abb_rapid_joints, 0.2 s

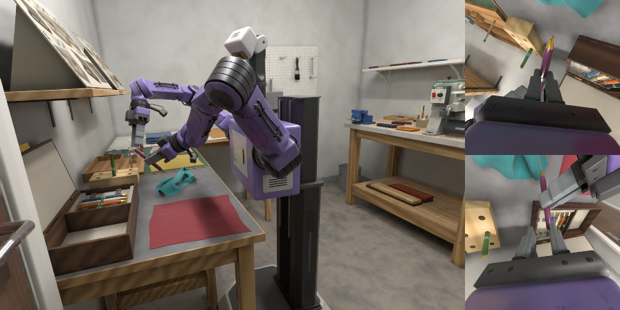R joints 137 37 67 96 -23 -81 52, 499 -58 199, 16 41 -90, -42 85 32, 30. L joints 145 27 59 134 -117 -54 142, 459 -30 139, 78 -44 -45, 32 89 -32, 12. Torso joints 576. Base. Camera 368 905 376, -22 -94 -26, -97 24 -5
T_ROB_R: MoveAbsJ [137.1,36.7,67.0,96.4,-22.6,-81.2,52.4], vmax, fine, tool0;
T_ROB_R: g_MoveTo 30.3;
T_ROB_L: MoveAbsJ [145.3,27.0,58.6,134.4,-117.2,-54.4,142.2], vmax, fine, tool0;
T_ROB_L: g_MoveTo 12.3;
Set_torso [575.5];
Set_base [0.0,0.0,0.0];

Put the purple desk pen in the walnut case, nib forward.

T_ROB_R: MoveAbsJ [140.0,42.7,64.6,102.0,-35.3,-75.3,53.2], vmax, fine, tool0;
T_ROB_L: MoveAbsJ [148.6,24.9,56.5,128.7,-100.9,-49.3,128.6], vmax, fine, tool0;
T_ROB_L: g_MoveTo 6.3;
